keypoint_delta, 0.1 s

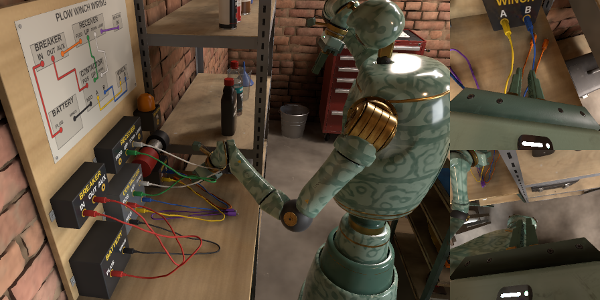R 310 376 1200, -34 94 2, 6 0 100, 6. L -104 732 1058, -51 76 39, 61 0 79, 14. Base. Camera 794, 0 50 87, 100 0 0

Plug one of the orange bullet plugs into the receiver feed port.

R500500500500500496500500505 L500505497501499502500499503 B500500500
